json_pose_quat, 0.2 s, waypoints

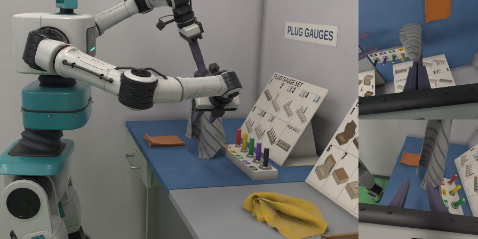R 507 -16 989, -17 81 -57, 98 20 0, 46. L 508 144 1129, 36 17 -91, -20 97 10, 2. Base. Camera 350 -1567 1350, 5 97 -23, 100 -4 3
{"right": {"position": [0.507, -0.016, 0.989], "rotation": [0.362, -0.559, -0.686, -0.293], "gripper": 0.046}, "left": {"position": [0.508, 0.144, 1.129], "rotation": [0.194, -0.090, 0.974, 0.071], "gripper": 0.002}, "base": [0.000, 0.000, 0.000]}

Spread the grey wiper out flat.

{"left": {"gripper": 0.000}}
